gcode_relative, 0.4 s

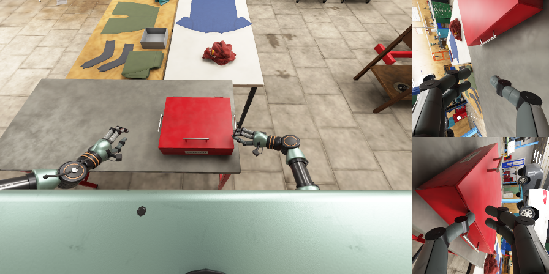R 455 -146 974, 37 85 -37, 21 31 93, 16, tips 0 -17 146, 12 16 146, -12 16 146. L 416 356 1056, 84 -24 -49, -44 25 -86, 32, tips 0 25 145, 12 -24 146, -12 -24 146. Base. Head 0 63. Camera 115 1 1638, 45 0 -89, 0 -100 0

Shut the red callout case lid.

T1 G91 G1 X-1.4 Y-4.7 Z-2.6 A0.0 B0.0 C0.0 S13.9
T2 G91 G1 X0.0 Y0.0 Z0.0 A0.0 B0.0 C0.0 S32.0
